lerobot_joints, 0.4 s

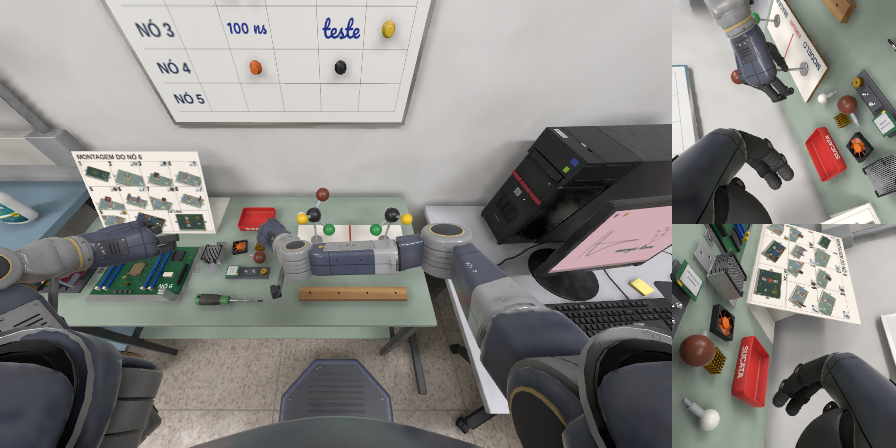R joints -2 58 -95 82 1 -55 31, 492 172 941, 63 -10 -77, 34 93 16, 41, tips 15 19 124, 24 75 125, 6 75 125, -10 40 66, -21 39 60. L joints 92 33 -39 113 72 -101 -104, 386 422 1072, 63 31 -71, -31 94 13, 47, tips 15 -16 124, 23 -78 125, 7 -78 125, -10 -41 66, -22 -39 60. Torso joints 659. Base. Head 0 53. Camera 108 2 1513, 61 0 -80, 0 -100 0
{"right_j1.pos": -2.4, "right_j2.pos": 58.5, "right_j3.pos": -94.5, "right_j4.pos": 81.9, "right_j5.pos": 1.5, "right_j6.pos": -54.9, "right_j7.pos": 31.1, "right_grip.pos": 42, "right_thumb_x.pos": 14.8, "right_thumb_y.pos": 19.2, "right_thumb_z.pos": 124.4, "right_index_x.pos": 23.9, "right_index_y.pos": 74.6, "right_index_z.pos": 125.3, "right_middle_x.pos": 6.4, "right_middle_y.pos": 75.3, "right_middle_z.pos": 125.2, "right_ring_x.pos": -9.8, "right_ring_y.pos": 40.4, "right_ring_z.pos": 66.2, "right_little_x.pos": -21.2, "right_little_y.pos": 39.0, "right_little_z.pos": 59.9, "left_j1.pos": 92.1, "left_j2.pos": 32.6, "left_j3.pos": -39.3, "left_j4.pos": 113.3, "left_j5.pos": 71.8, "left_j6.pos": -101.3, "left_j7.pos": -103.6, "left_grip.pos": 49, "left_thumb_x.pos": 14.9, "left_thumb_y.pos": -15.6, "left_thumb_z.pos": 124.4, "left_index_x.pos": 23.2, "left_index_y.pos": -77.9, "left_index_z.pos": 125.3, "left_middle_x.pos": 6.7, "left_middle_y.pos": -77.8, "left_middle_z.pos": 125.3, "left_ring_x.pos": -10.0, "left_ring_y.pos": -40.6, "left_ring_z.pos": 65.8, "left_little_x.pos": -21.6, "left_little_y.pos": -38.9, "left_little_z.pos": 59.7, "t1.pos": 659.5, "forward.pos": 0.0, "left.pos": 0.0, "turn_left.pos": 0.0, "pan.pos": -0.1, "tilt.pos": 52.6}

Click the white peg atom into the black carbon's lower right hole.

{"right_j1.pos": -9.8, "right_j2.pos": 57.9, "right_j3.pos": -94.0, "right_j4.pos": 63.1, "right_j5.pos": 1.2, "right_j6.pos": -40.5, "right_j7.pos": 32.4, "right_grip.pos": 42, "right_thumb_x.pos": 14.8, "right_thumb_y.pos": 19.1, "right_thumb_z.pos": 124.4, "right_index_x.pos": 23.2, "right_index_y.pos": 74.1, "right_index_z.pos": 125.2, "right_middle_x.pos": 6.4, "right_middle_y.pos": 75.4, "right_middle_z.pos": 125.2, "right_ring_x.pos": -9.8, "right_ring_y.pos": 40.5, "right_ring_z.pos": 65.9, "right_little_x.pos": -21.2, "right_little_y.pos": 39.4, "right_little_z.pos": 59.3, "left_j1.pos": 92.3, "left_j2.pos": 32.4, "left_j3.pos": -39.3, "left_j4.pos": 113.7, "left_j5.pos": 71.8, "left_j6.pos": -101.4, "left_j7.pos": -103.5, "left_grip.pos": 49, "left_thumb_x.pos": 14.8, "left_thumb_y.pos": -15.7, "left_thumb_z.pos": 124.4, "left_index_x.pos": 23.2, "left_index_y.pos": -78.0, "left_index_z.pos": 125.3, "left_middle_x.pos": 6.6, "left_middle_y.pos": -77.3, "left_middle_z.pos": 125.2, "left_ring_x.pos": -10.0, "left_ring_y.pos": -40.7, "left_ring_z.pos": 66.0, "left_little_x.pos": -21.4, "left_little_y.pos": -38.9, "left_little_z.pos": 59.7, "t1.pos": 659.4, "forward.pos": 0.1, "left.pos": 0.0, "turn_left.pos": 0.0, "pan.pos": -0.1, "tilt.pos": 52.6}
